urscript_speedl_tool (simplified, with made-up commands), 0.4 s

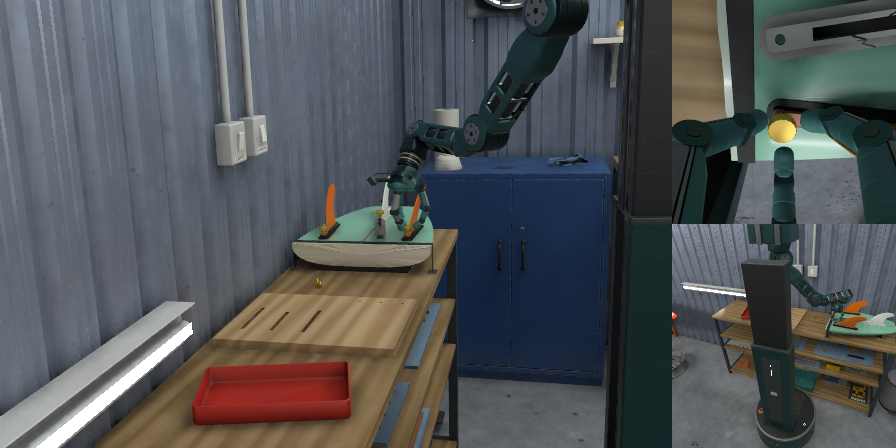R 172 464 1985, 0 100 2, 65 -1 76, 32, tips 0 -24 153, 21 12 152, -21 12 153. Base. Camera 587, -1 22 97, 100 4 0

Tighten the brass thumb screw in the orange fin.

speedl(in_tool([0.000, 0.000, 0.011, -0.03, 0.04, -2.06]), a=5)
rq_move(199)
set_thumb([0.000, 0.000, 0.000])
set_index([0.000, 0.000, 0.000])
set_middle([0.000, 0.000, 0.000])
set_base([0.000, 0.000, 0.000])
